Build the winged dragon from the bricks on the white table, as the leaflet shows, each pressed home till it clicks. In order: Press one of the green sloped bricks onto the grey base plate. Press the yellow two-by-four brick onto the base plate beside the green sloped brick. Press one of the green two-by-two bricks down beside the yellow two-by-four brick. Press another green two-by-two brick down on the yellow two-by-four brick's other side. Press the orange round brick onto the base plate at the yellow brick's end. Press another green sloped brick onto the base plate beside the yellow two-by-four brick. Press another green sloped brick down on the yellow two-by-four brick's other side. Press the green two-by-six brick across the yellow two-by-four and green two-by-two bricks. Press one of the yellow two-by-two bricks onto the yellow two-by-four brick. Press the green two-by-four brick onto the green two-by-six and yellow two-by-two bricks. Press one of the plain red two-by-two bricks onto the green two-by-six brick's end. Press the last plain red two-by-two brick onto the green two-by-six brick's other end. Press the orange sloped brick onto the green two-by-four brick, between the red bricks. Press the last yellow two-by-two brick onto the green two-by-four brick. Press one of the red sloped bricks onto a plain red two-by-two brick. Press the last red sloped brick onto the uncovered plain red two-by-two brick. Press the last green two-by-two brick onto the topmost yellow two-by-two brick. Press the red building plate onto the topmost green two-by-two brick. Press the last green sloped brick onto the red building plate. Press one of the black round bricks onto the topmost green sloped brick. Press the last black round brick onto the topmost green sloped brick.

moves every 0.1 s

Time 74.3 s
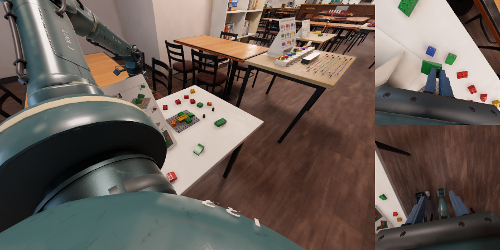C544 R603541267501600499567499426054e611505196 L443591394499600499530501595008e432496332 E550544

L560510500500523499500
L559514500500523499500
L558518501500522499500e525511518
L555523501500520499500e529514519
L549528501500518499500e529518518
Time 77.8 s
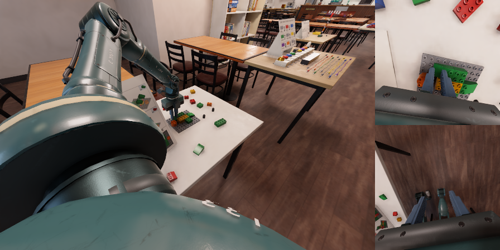C543 R603541268501600499567499426054e611505196 L480618391500600502576499564016e449511347 E550544

hold
hold
L499506500499500500500
L501498500500500500500
L505489497
L512479491500499501504e508481494
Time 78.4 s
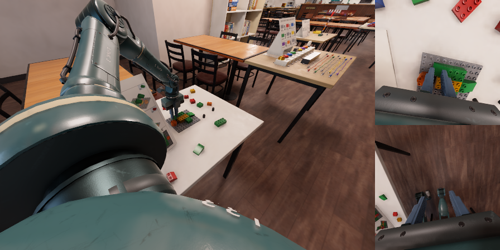C544 R603541267501600499567499426054e611505195 L480617390501600502576498564016e449508345 E550544

L528474481500498500500e518473492
L542474472500497500500
L548473466499497500500e521475490
L545471462499496501500e507483491
L537465462499496500500e491488491
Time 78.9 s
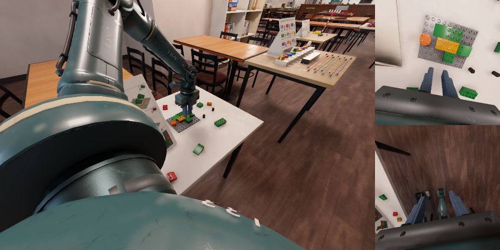C544 R603541267501600499567499426054e611505196 L501601375500600502573499569020e457495340 E550544

L528458461499496500500e483488489
L519453460500496500500e478488487
L513454458500496500500e477488486
L510467456499496500500e485491489
L509486457499496500500e494497495
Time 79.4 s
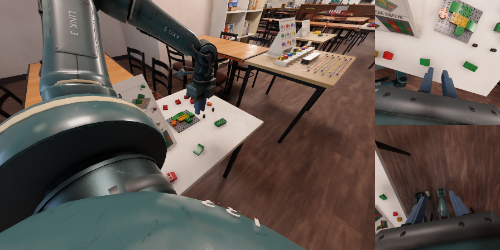C544 R603541267501600499567499426054e611505196 L511580355500600502568498573020e448489333 E550544

L508517466499497500500e506506506
L506544477499497500500
L503560488498496500500e525522522
L501561495499496500500e524528524
L500552498
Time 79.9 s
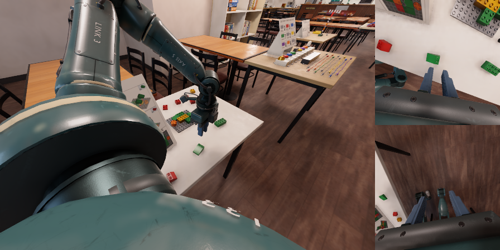C544 R603541267501600499567499426054e611505195 L514600341499600501562500578020e458497341 E550544

L500538500500499499500
L499520500
L499506500
L500500500
hold
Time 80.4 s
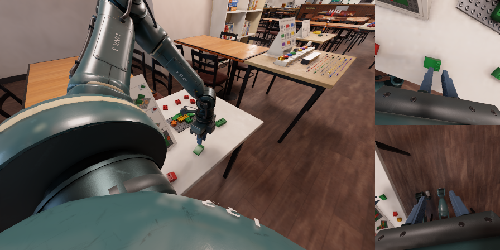C544 R603541267501600499567499426054e611505196 L514611341500600501562500579020e463501344 E550544

hold
hold
L500512500
L500523500
L500521500
L500512501e503510504
